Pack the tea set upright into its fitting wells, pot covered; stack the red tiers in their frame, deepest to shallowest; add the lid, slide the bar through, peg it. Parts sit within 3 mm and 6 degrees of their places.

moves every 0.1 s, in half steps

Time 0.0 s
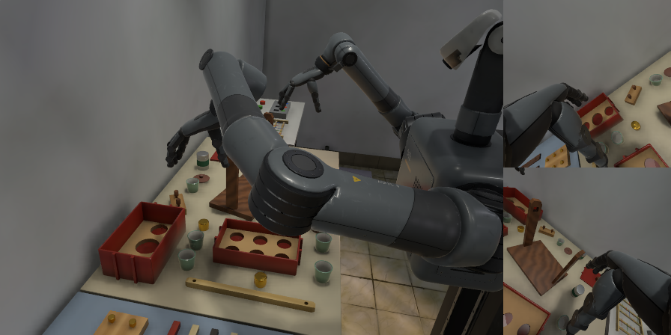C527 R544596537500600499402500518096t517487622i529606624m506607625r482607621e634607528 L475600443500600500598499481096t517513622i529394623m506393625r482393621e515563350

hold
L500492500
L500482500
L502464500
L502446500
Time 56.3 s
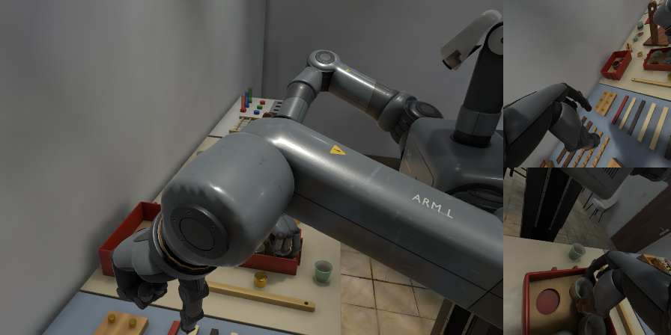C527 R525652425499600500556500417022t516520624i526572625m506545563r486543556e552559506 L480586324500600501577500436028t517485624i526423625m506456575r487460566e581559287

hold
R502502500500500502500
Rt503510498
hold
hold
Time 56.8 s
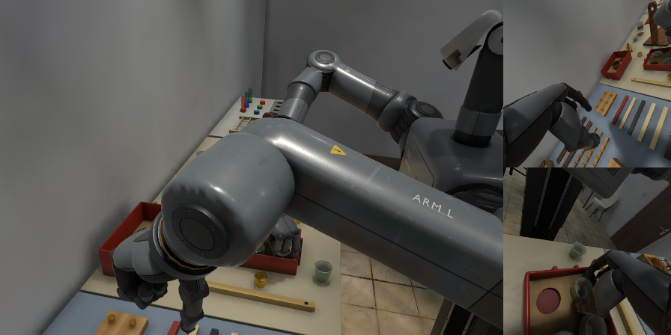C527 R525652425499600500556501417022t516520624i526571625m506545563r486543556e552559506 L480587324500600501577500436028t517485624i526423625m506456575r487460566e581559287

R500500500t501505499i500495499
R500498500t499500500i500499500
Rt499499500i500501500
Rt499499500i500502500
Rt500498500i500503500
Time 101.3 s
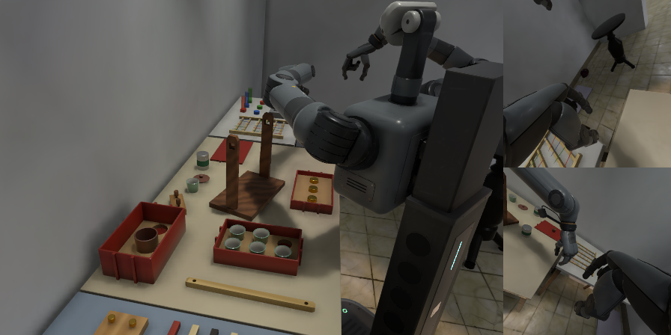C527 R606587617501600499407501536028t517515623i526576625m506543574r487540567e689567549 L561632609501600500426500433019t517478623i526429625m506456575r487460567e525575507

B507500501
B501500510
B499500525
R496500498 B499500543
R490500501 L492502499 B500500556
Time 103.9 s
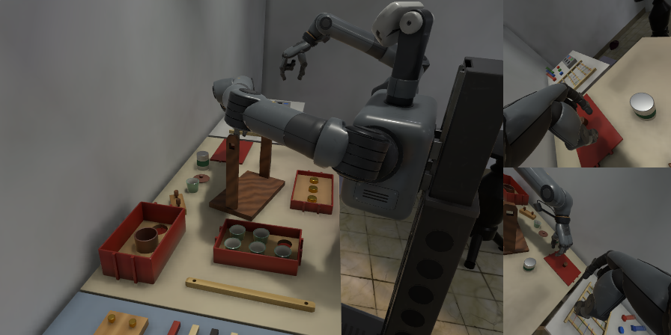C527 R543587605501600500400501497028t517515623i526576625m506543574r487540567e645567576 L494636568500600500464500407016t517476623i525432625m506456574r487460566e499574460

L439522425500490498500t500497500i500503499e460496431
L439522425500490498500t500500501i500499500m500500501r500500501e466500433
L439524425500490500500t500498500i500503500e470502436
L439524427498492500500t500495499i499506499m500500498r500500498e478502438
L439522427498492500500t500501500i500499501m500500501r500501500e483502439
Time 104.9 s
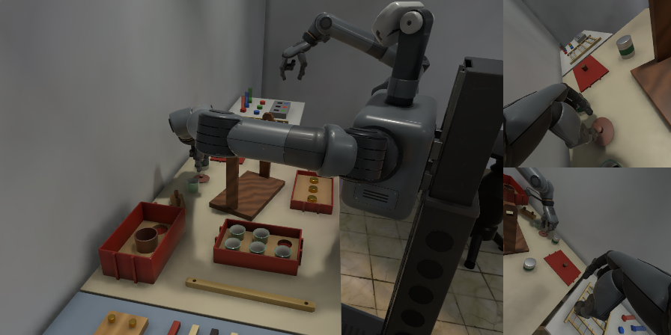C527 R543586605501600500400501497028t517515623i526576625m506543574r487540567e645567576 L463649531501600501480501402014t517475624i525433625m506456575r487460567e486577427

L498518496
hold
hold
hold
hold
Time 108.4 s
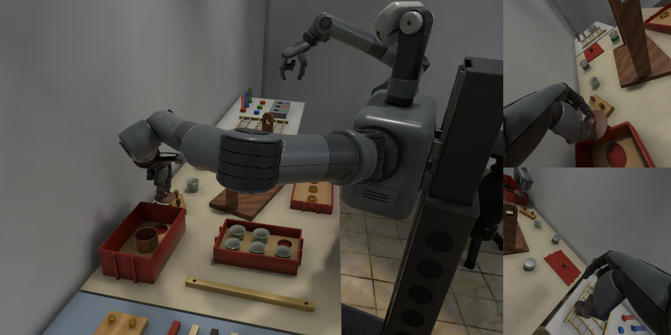C527 R543587605501600500400501497028t517515623i526576625m506543574r487540567e645567576 L446634464500600501498501400001t516466623i524442625m506455564r487458557e502566376

L475490396500494498500e535492461
L475492398498494498500e531490469
L476506408498494500500e524496476
L479524424500494500500
L488534453500496498500
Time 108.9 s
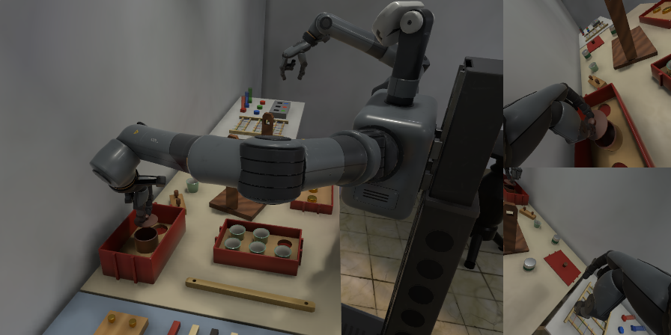C527 R543586605501600500400501497028t517515623i526576625m506543574r487540567e645567576 L439637436500600501505501400001t516466623i524442625m506455564r487458557e510565368

L494536482
L498522498
hold
hold
Lt504489497m500500499r500499499
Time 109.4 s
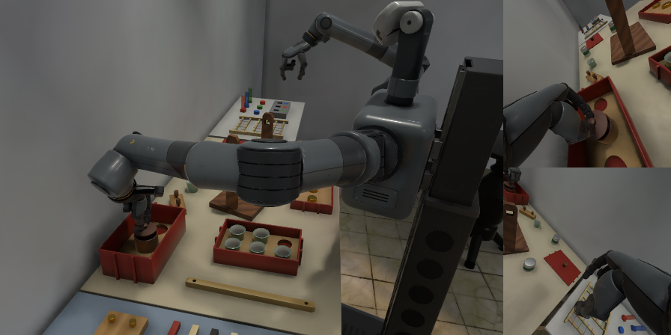C527 R543587605501600500400501497028t517515623i526576625m506543574r487540567e645567576 L438640435500600501505501400001t516466623i524442625m506455564r486458557e509566368

hold
hold
L502506500
L502512500502500498500
L502516498
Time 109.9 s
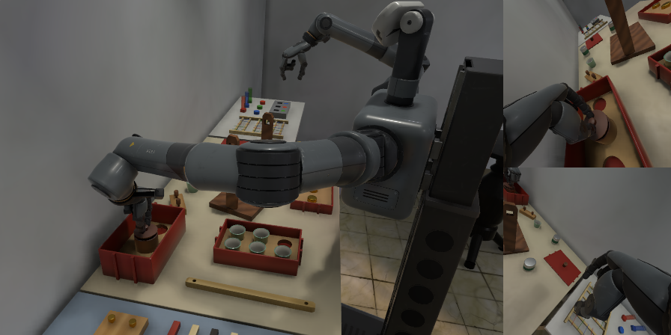C527 R543587605501600500400501497028t517515623i526576625m506543574r487540567e645567576 L439642435501600502505502400001t517467624i524442625m506455563r486457556e509567368

L500516498
L500510500
hold
L500500500
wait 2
Lt501495499i499506498
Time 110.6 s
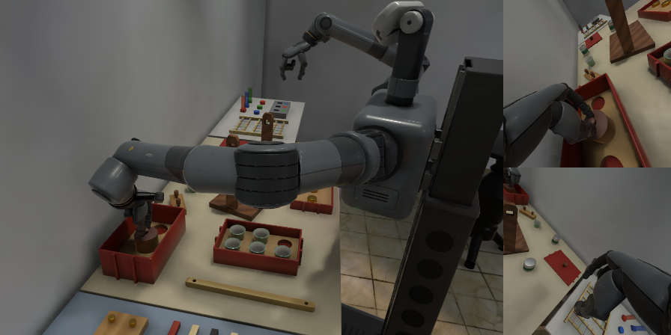C527 R543587605501600500400501497028t517515623i526576625m506543574r487540567e645567576 L439644435501600502505502400002t517467624i525441625m506455563r486457556e508567368

L500498500t499500500i500501500
Lt500501500i500499500
Lt500501500i500498500
Lt501502500i500498500
Lt500503500i500497500
Lt500504500i500497500
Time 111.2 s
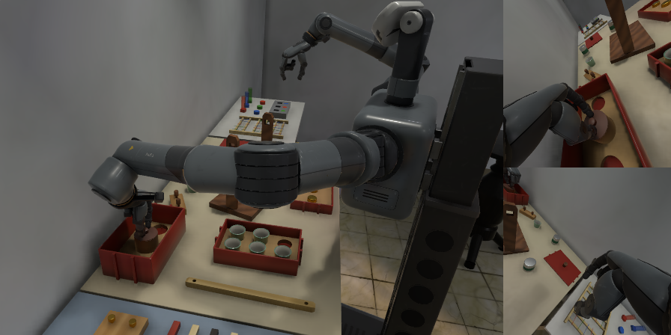C527 R543587605501600500400501497028t517515623i526576625m506543574r487540567e645567576 L439644435501600502505502400007t517470624i525438625m506455563r486457556e508567368

Lt500502500i500497500m500501504r500502504
L500488498m500500506r500501505
L502472498t500499500i500500499m500499507r500501505
L509454509500496500500t500504500i500495500m500500506r500501506
L518438527500492500500t500510500i501490500m500500505
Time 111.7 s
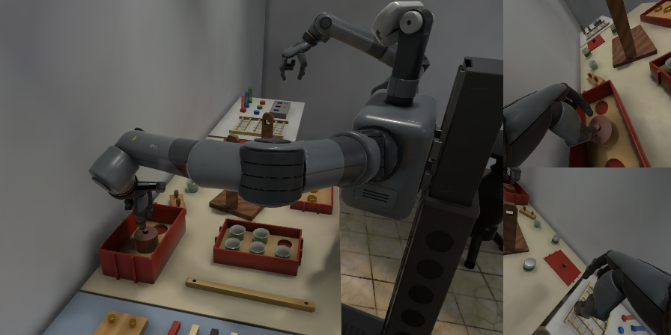C527 R543587605501600500400501497028t517515623i526576625m506543574r487540567e645567576 L440636437501600502507502400012t517473624i525434625m506456571r487459563e510566367

L532432547498486500500t500515500i501485500m500501504r500501504
L544438564498482500500t500515500i501486500
L549442574500480500500
L549444576500478500500r500500501
L549444576500478500500
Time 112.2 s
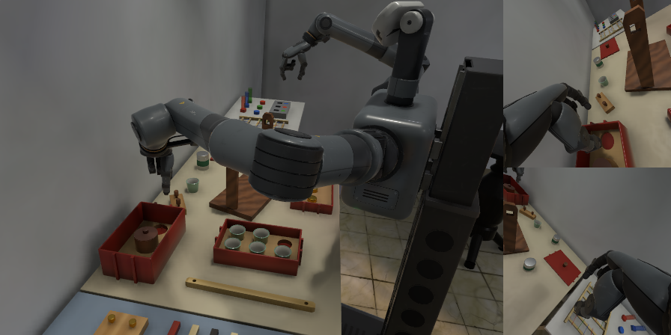C527 R543587605501600500400501497028t517515623i526576625m506543574r487540567e645567576 L451621453501600501523501403036t517490624i527418625m506456574r487460566e515561365

L549446574502478500500
L549444574502478500500e493484513
L551444574500480500500e486482521
L549444576500480500500
L549446574500478498500
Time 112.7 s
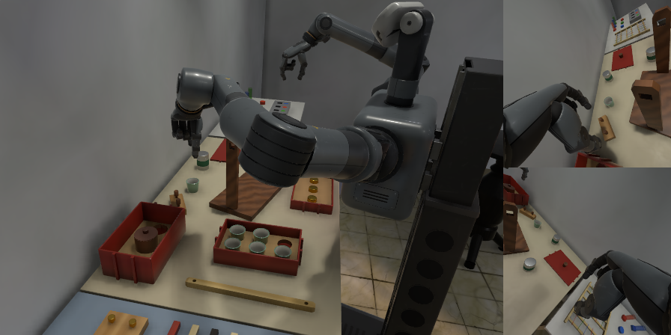C527 R543587605501600500400501497028t517515623i526576625m506543574r487540567e645567576 L466604476500600501544500410036t517490624i527418625m506456574r487460567e512558369

L549446576502478498500
L551448576502478500500
L551454580500478500500
L553460582500478500500e466468571
L554468586500478500500e469464579
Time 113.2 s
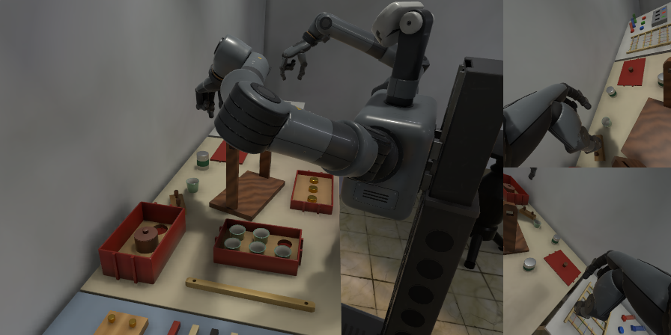C527 R543586605501600500400501497028t517515623i526576625m506543574r487540567e645567576 L480591498500600501562500421037t517490624i527418625m506456574r487460567e502551384

L556476585500478500500e472468589
L558484587500478500500e476470596
L558492587500478502500e485472602
L558496587502478502500e493474607
L558498587502480500500e503474608
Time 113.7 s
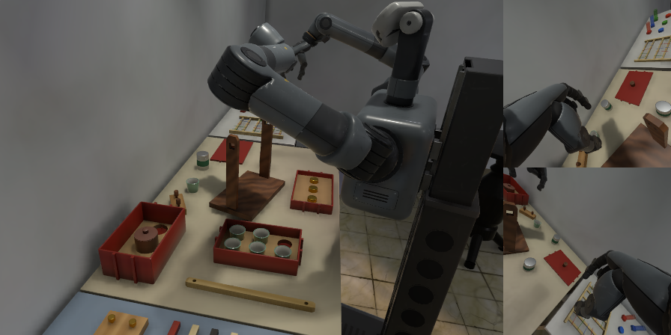C527 R543587605501600500400501497028t517515623i526576625m506543574r487540567e645567576 L496588522500600500577500436037t517490624i527418625m506456574r487460567e497543412

L558504587500480500500e514476611
L556510587500478500500e522484615
L553524584500476500500e528492612
L551542578500476500500e531502608
L544560566502476502500e531514598
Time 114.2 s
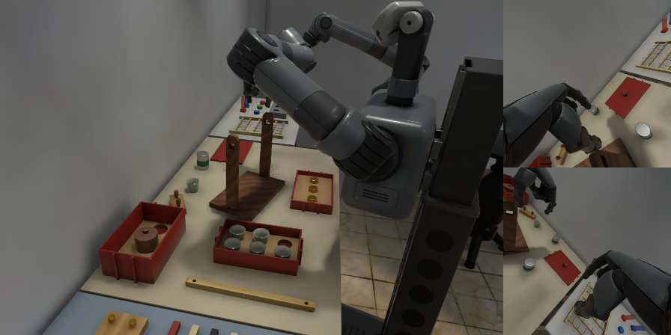C527 R543587605501600500400501497028t517515623i526576625m506543574r487540567e645567576 L511595545500600499589499455037t517490624i527418625m506456574r487460567e503539443

L537576557502476502500e530524588
L530588546502476500500e527532576
L525594536500478500500e524540566
L519598528500480500500e521544560
L516600525502480500500e521548556
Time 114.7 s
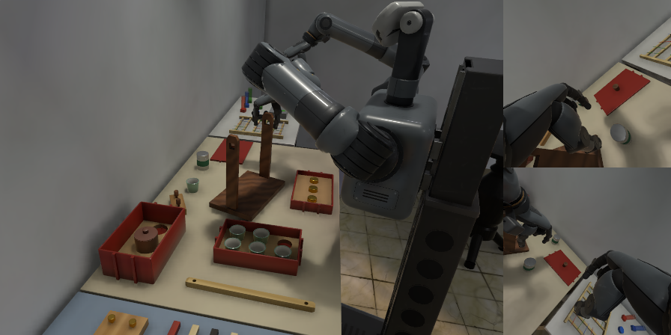C527 R543587605501600500400501497028t517515623i526576625m506543574r487540567e645567576 L518618555500600499596499474037t517490624i527418625m506456574r487460567e511549464

L512598519502484500500e518548545
L509596511
L505576506
L502552502
L500528500
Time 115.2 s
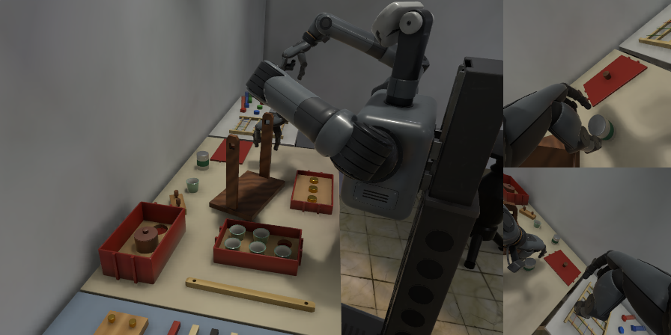C527 R543587605501600500400501497028t517515623i526576625m506543574r487540567e645567576 L520641558501600499598499480037t517490624i527418625m506456574r487460567e514561473

hold
hold
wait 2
L500512498500498500500
L500526498t500497500i500502500
L500530498t500491500i499508500
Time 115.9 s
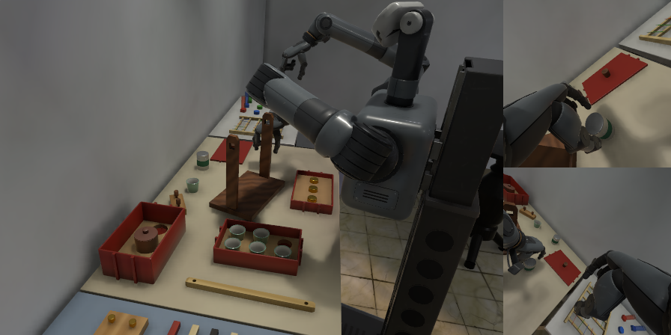C527 R543587605501600500400501497028t517515623i526576625m506543574r487540567e645567576 L520645558500600500598499481036t517490624i527418625m506456574r487460567e514563473

L498528498t500488500i499511500
L500516500t500500499i500501500
Lt501497499i500504499m500500499r500500499
Lt501493499i499508498m500500497r500500497
L500500498t501485498i499514497
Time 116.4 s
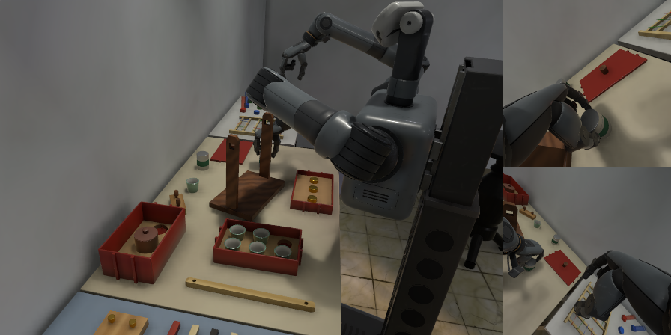C527 R543587605501600500400501497028t517515623i526576625m506543574r487540567e645567576 L520648558500600500598500481024t517482623i526426625m506456573r487459566e514565474

Lm500500497r500500497
Lt501487498i499513498m500500497r500500497
L500500500m500500497r500500497
Lm500500497r500500497
L500498500t503487498m500500497r500500497e504492502
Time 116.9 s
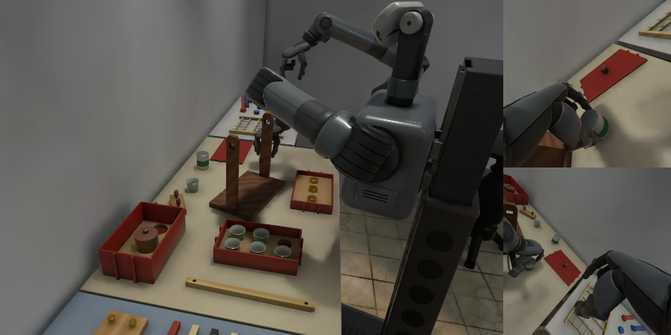C527 R543587605501600500400501497028t517515623i526576625m506543574r487540567e645567576 L520648558500600500598500481023t516481623i526427625m506456569r487459561e513565474

L500484500
L500464498m500500497r500499498
L498438496
L495416492
L489404485500498500500m500499498r500499499e493448470
